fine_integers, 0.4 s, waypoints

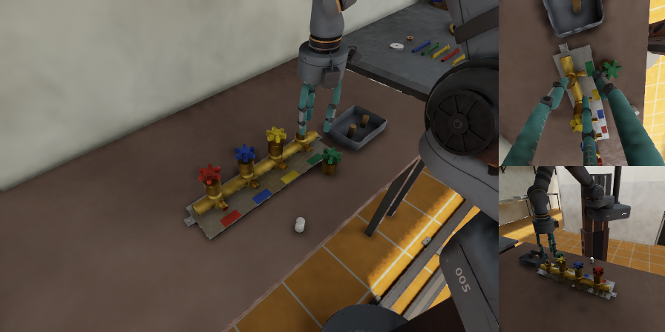R 272 -457 119, -1 0 -100, -95 32 1, 58. Base. Camera 364 92 552, 10 -67 -74, -99 -9 -6
27246,-45655,11858,18253,-25493,-90,5755,0,0,0

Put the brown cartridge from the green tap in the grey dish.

29512,-48024,8886,18059,-25694,21,5754,-8,-12,1
